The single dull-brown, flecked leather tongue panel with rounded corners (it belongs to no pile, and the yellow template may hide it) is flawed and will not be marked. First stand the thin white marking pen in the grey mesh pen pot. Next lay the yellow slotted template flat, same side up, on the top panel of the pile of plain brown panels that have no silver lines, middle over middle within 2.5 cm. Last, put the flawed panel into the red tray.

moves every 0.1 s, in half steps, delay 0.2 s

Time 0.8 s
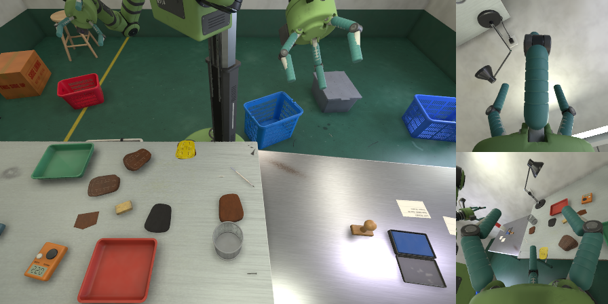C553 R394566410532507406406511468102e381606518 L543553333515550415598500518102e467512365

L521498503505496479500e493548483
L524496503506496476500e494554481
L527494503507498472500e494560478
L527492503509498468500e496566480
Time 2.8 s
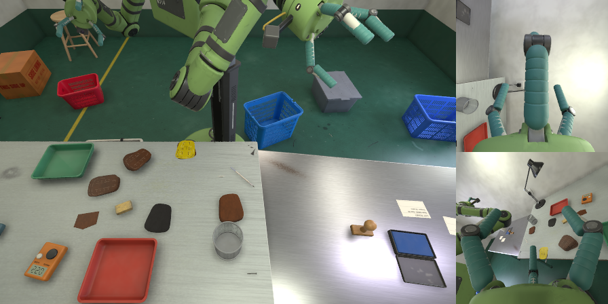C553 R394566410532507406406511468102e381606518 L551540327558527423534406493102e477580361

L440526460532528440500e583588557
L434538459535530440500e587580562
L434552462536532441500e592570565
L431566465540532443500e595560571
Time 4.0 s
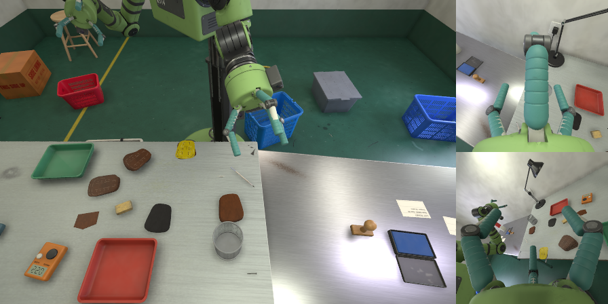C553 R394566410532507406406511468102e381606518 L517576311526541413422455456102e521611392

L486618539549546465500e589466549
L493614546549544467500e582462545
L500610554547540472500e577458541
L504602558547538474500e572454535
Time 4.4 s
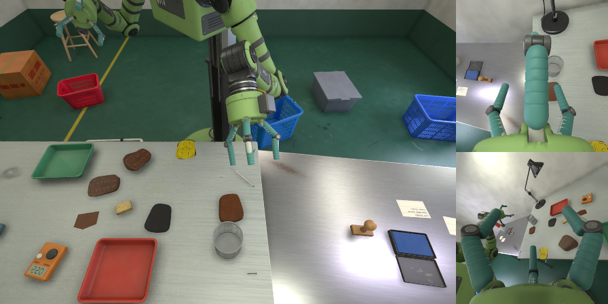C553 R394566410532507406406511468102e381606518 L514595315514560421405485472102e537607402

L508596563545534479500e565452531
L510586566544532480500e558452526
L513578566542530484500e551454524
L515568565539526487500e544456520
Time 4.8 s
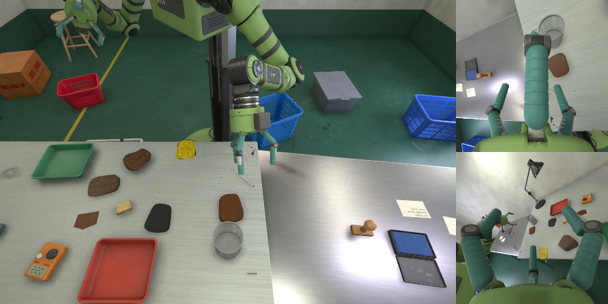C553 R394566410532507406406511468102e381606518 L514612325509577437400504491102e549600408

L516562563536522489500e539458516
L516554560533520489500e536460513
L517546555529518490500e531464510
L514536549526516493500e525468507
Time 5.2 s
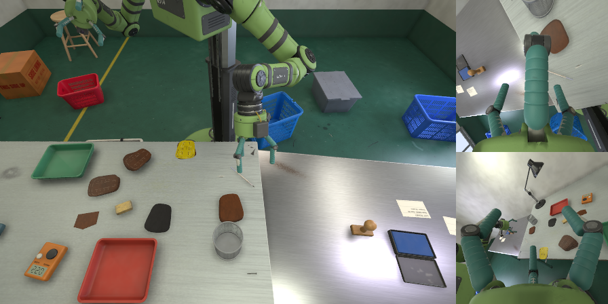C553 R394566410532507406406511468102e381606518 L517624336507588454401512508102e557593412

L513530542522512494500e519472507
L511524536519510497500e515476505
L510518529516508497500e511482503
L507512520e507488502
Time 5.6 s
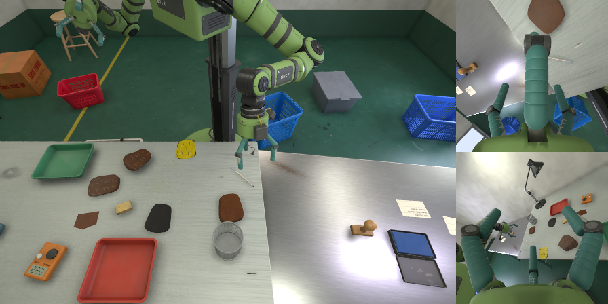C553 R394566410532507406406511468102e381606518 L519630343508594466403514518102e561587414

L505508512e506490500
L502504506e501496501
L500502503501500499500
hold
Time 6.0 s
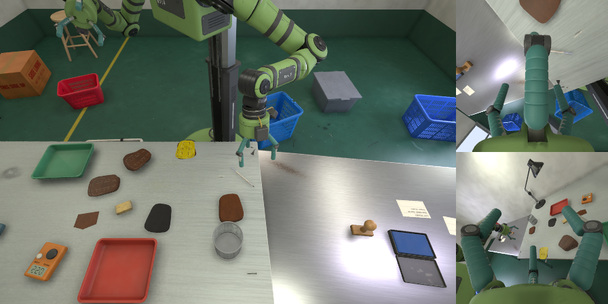C553 R394566410532507406406511468102e381606518 L520632347508595471403514522102e563585415

hold
hold
L500522497508502503485
L499546493519504507460
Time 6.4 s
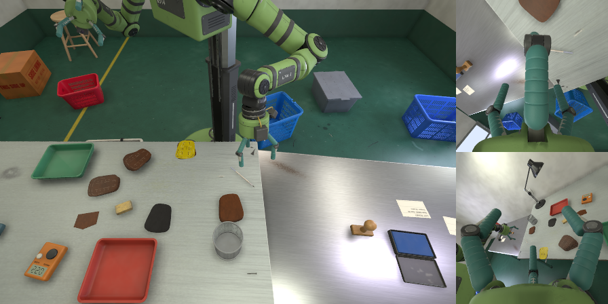C553 R394566410532507406406511468102e381606518 L520632347508596472404515522102e563585414

L501576489532504509460
L498596486539506511460
L499608487538506509479
L499610490531506507495
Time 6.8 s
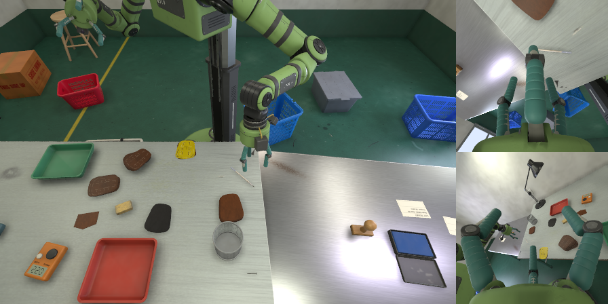C553 R394566410532507406406511469102e381606518 L520640346505598483404509525054e562585411

L499596496518504505500
L499578499508502503500
L500548500
hold
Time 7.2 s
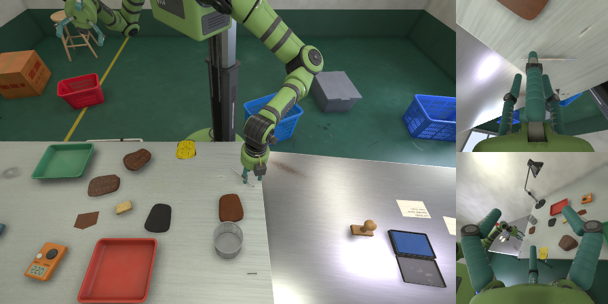C553 R394566410532507406406511469102e381606518 L520657344500600500404500529046e558588403

hold
hold
L500500500
hold
L500502500
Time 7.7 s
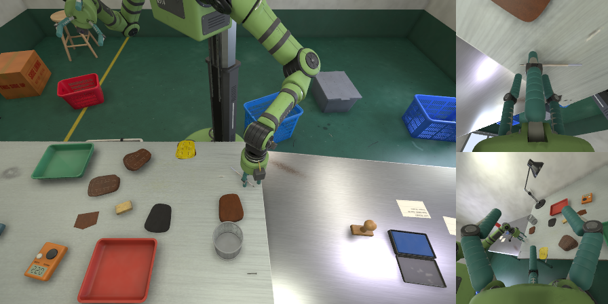C553 R394566410532507406406511468102e381606518 L520662344500600500404500529046e556590403

L500508500
L500512500
L500514500
L500514500
L500514500
L500514500
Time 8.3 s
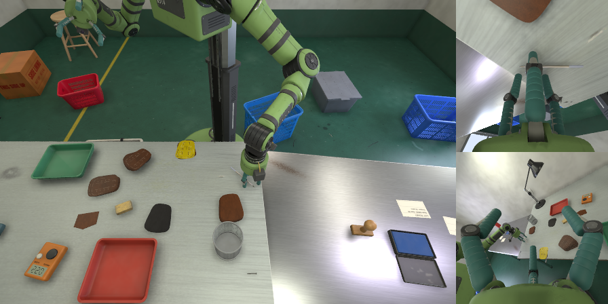C553 R394566410532507406406511468102e381606518 L520663344500600500404500529046e556590403

L500514500
L500516500
L500500500
hold
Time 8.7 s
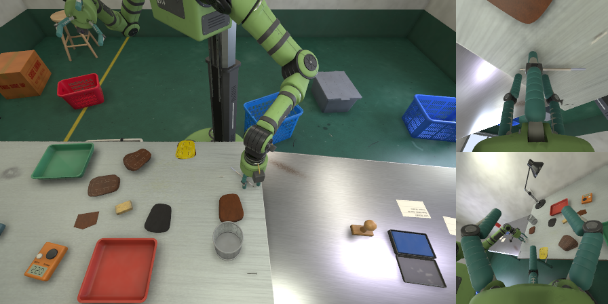C553 R394566410532507406406511468102e381606518 L520665344500600500404500529046e555591403

hold
hold
hold
hold
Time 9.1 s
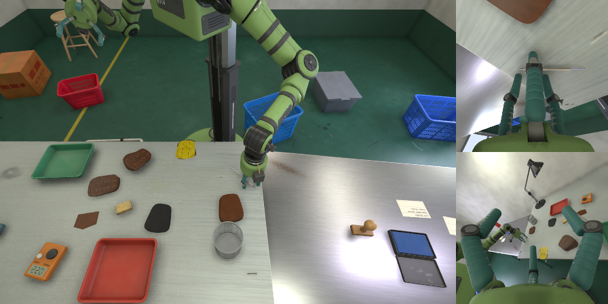C553 R394567409532507406406511469102e381606518 L520665344500600500404500529046e556591403

L500500500500500500460
L500500500500500500460
L500500500500500500460
L500500500500500500470
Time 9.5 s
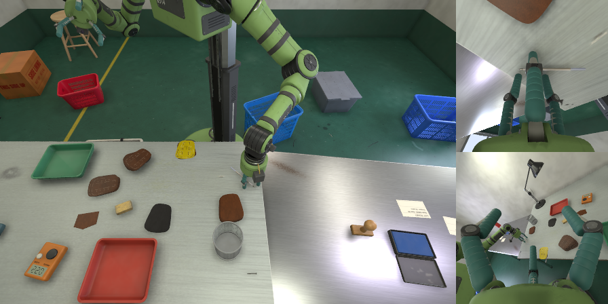C553 R394566410532507406406511468102e381606518 L520665344500600500404500529045e556591403

L500500500
hold
L500498500
L500490500
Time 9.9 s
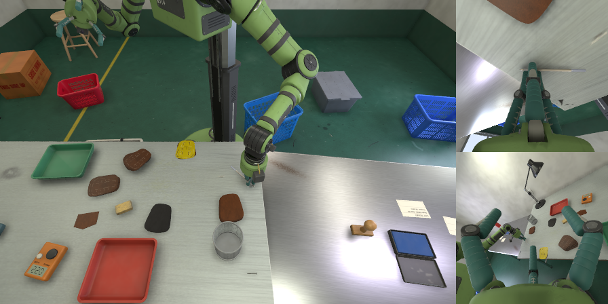C553 R394566410532507406406511468102e381606518 L520665344500600500404500529009e556591403

L500478500
L500460500
L500454500
L500464500
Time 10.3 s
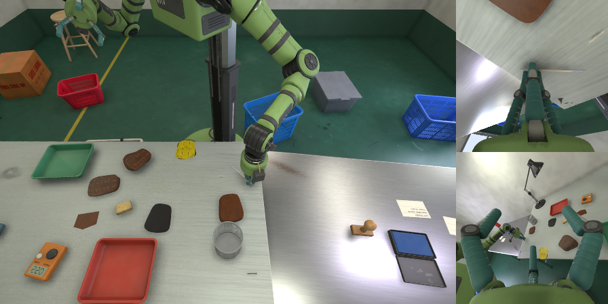C553 R394566410532507406406511468102e381606518 L520663344500600500404500529009e556591403

hold
L500494500
hold
hold
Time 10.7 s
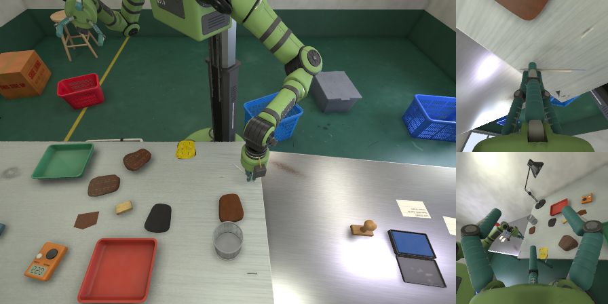C553 R394566410532507406406511468102e381606518 L520658344500600500404500529009e557589403

L498478489493502495500
L494454476484506491500
L493426458474510483500
L489408448467512478500
L487400437462514475500
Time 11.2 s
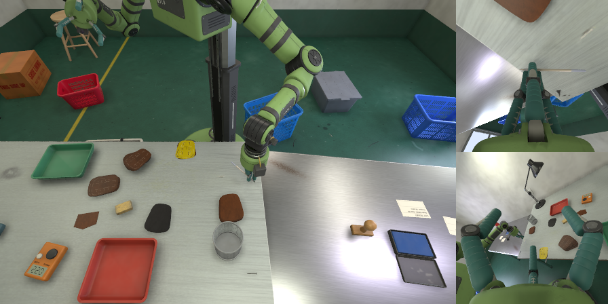C553 R394566410532507406406511468102e381606518 L520655343502600497405503530009e558588402

L483398430459516475500
L482404420459516475500
L480410414459516475500
L477420405459516475500
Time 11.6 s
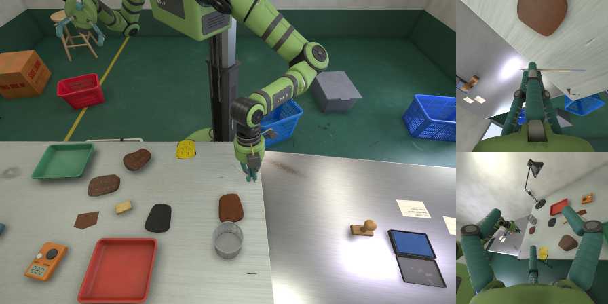C553 R394566410532507406406511468102e381606518 L518639334514596476409521535009e559583397

L473428398459516475500
L471438392459516475500e476448425
L469444386459516475500e471440422
L467456382459518475500e464442423
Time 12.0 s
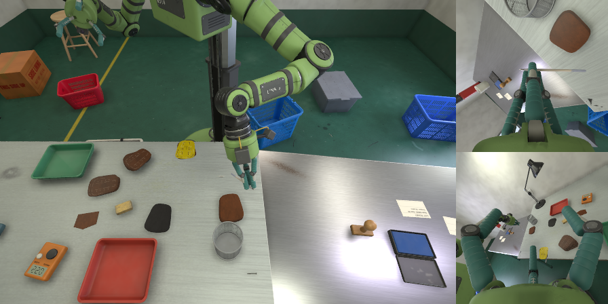C553 R394566410532507406406511469102e381606518 L514626319523585454416542535009e557577387

L468464379459518475500e456468435
L470480382460516476500
L470490388462516478500
L471502408467514481500
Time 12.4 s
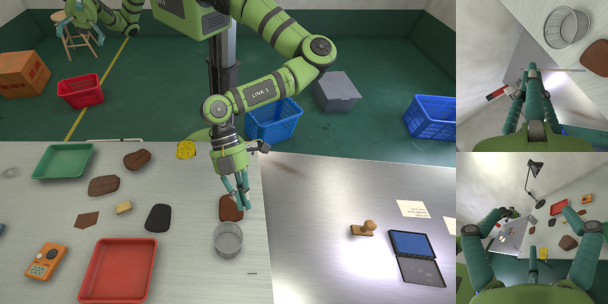C553 R394566410532507406406511469102e381606518 L509618300530568433427562530009e551568375

L474506429474512486500
L481508458
L490506480493504495500
hold
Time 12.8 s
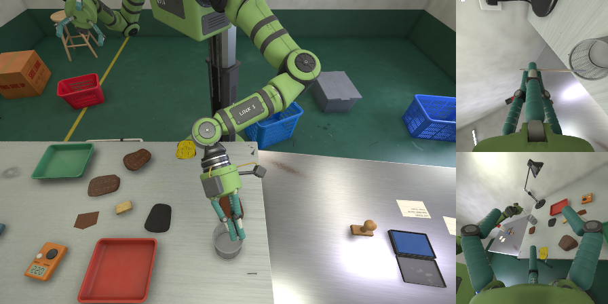C553 R394566410532507406406511469102e381606518 L506616283531550419437575522009e543576371

hold
hold
hold
hold
L498524507
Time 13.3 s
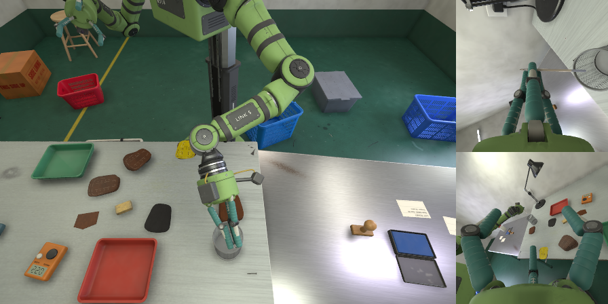C553 R394566410532507406406511469102e381606518 L504617281531547417439577521009e541578370

L495548512
L493578519
L492590524
L492590524
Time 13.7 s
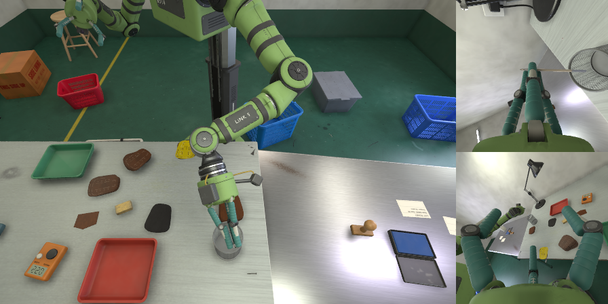C553 R394566410532507406406511469102e381606518 L504621282531547418439576521009e540580371

L492578521
L493564517
L495550512500500500513
L495534510
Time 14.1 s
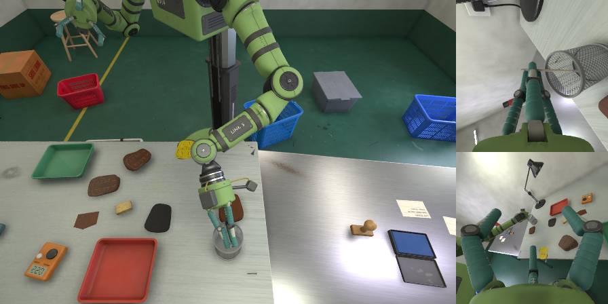C553 R394566410532507406406511469102e381606518 L503635285531547417439577521009e537588374

hold
hold
hold
hold
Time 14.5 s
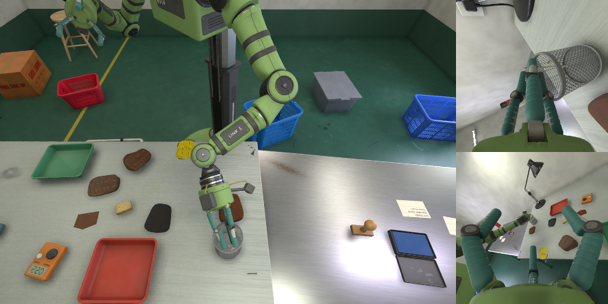C553 R394566410532507406406511468102e381606518 L502641287531547417439577521022e535591376

L496480514
L488460532500500500503
L480438558503500503500e533468498
L471436579508498503510e533466498
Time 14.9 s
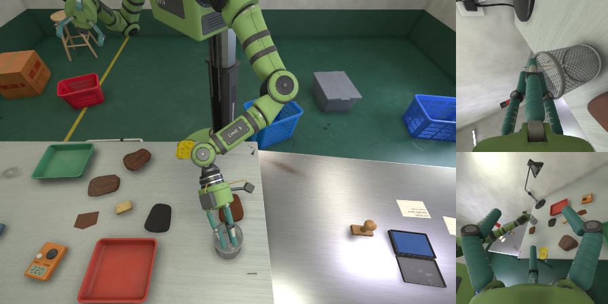C553 R394566410532507406406511468102e381606518 L502639288531547417439577521022e535591376

L464454598518496508500
L458484612530494513509
L455512621537492518500
L454528623541492519509
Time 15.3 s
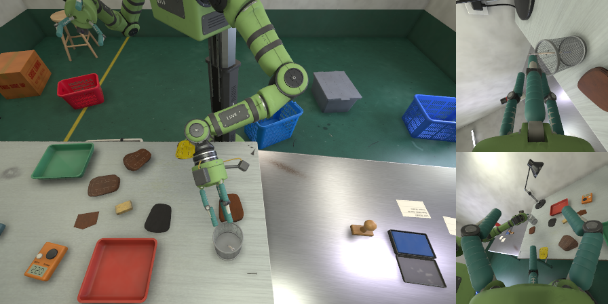C553 R394566410532507406406511468102e381606518 L497630300530552420437573524036e541586376

L454536623541492519500
L454536623544492520509
L454538623544492520500
L453538625544492520509
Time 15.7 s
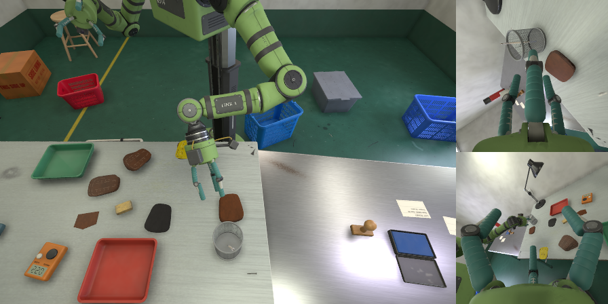C553 R394566410532507406406511468102e381606518 L489634320526572435428559536054e541589379

L453538625544492520500
L453536625544492520507e481540530
L455538621543492521500
L455542618543492521504
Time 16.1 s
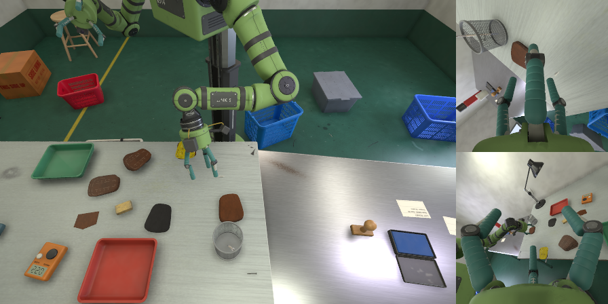C553 R394566410532507406406511468102e381606518 L482640340520588456421541545072e538595383

L458554612543492521500
L461564604544492520500
L465574590541492519500
L470578575537492518500
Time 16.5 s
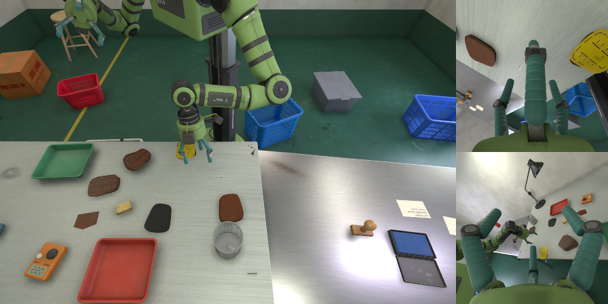C553 R394566410532507406406511468102e381606518 L475648360510597479415520549081e535602389

L481574551526494511500
L491562529515498508500
L497542511
L498520504501500501500
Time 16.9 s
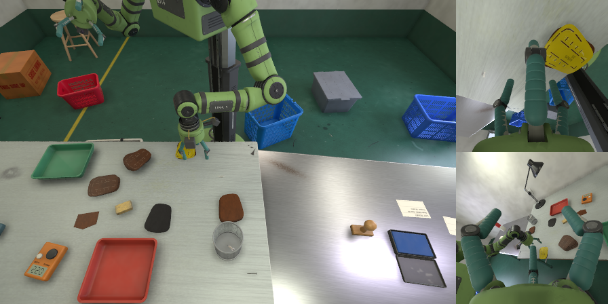C553 R394566410532507406406511469102e381606518 L470660371502600499412503547081e534607397

hold
L500500500
hold
hold
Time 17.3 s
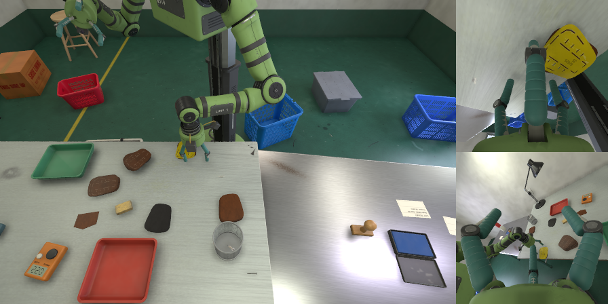C553 R394566410532507406406511468102e381606518 L470664372501600500412501547081e534608399

hold
L500502500
L501504499
L504508499500502500500
L504512499
L503514500
L500514500
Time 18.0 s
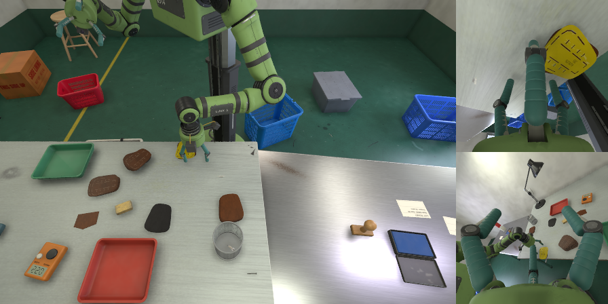C553 R394566410532507406406511468102e381606518 L470664372501600500412501548081e534608399

L499514501
L500514500
L500500500
hold
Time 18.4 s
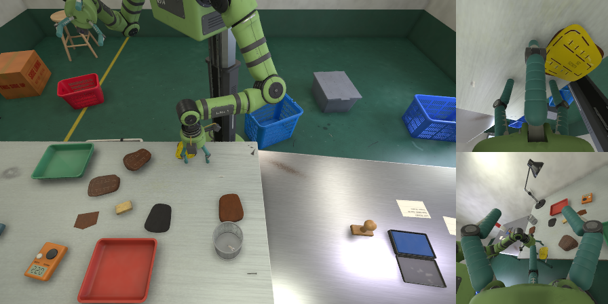C553 R394566410532507406406511468102e381606518 L470666372501600500412501548081e534608399

hold
hold
hold
hold
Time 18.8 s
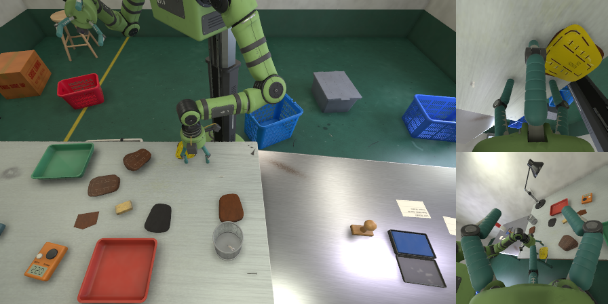C553 R394566410532507406406511469102e381606518 L470666372501600500412501548081e534608399

L500500500500508500506
L500500500500514500500
L500500500500520500500
L500500500500520500500
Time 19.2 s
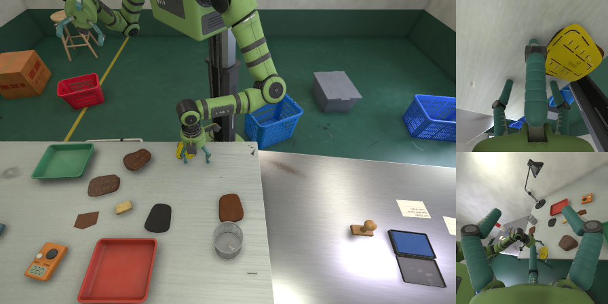C553 R394566410532507406406511468102e381606518 L470666372501600500413501550087e534608399

L500500500500514500500
hold
hold
hold
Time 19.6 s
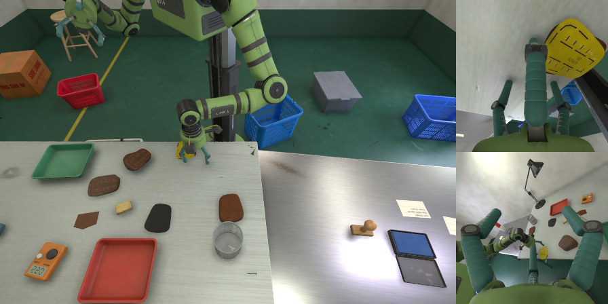C553 R394566410532507406406511468102e381606518 L470666372501600500419501558087e535607397

L500500500500512500500
L500500500500522500500
L500500500500532500500
L500500500501534501500
L500500500503534500500
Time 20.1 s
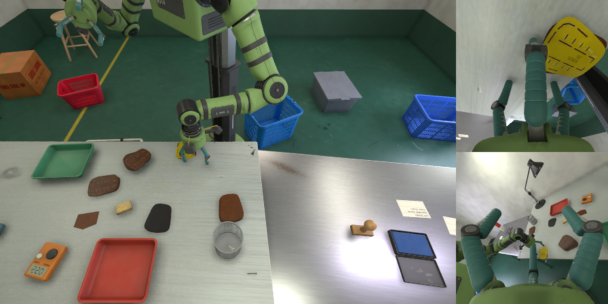C553 R394566410532507406406511468102e381606518 L470666372501600500422501562087e535606397

L500500500503534500500
L500500500500534500500
L500500500500534500500
L500500500500534500500
